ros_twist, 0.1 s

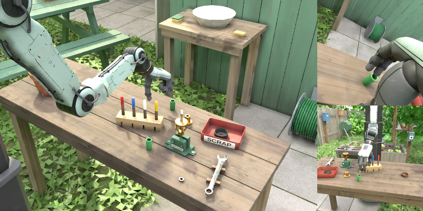R 722 -41 99, 0 0 -100, 91 -42 0, 71, tips 19 11 149, 31 101 150, 8 102 150, -14 48 80. Camera -403 -672 911, 72 40 -56, 48 -88 -1

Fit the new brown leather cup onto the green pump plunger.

twist: {linear: {x: -0.018, y: 0.242, z: -0.030}, angular: {x: 0.01, y: 0.00, z: 0.26}}
gripper: {position: 0.072}
thumb: {thumb_x: 0.000, thumb_y: 0.000, thumb_z: 0.000}
index: {index_x: 0.000, index_y: 0.000, index_z: 0.000}
middle: {middle_x: 0.000, middle_y: 0.000, middle_z: 0.000}
ring: {ring_x: 0.000, ring_y: 0.000, ring_z: 0.000}
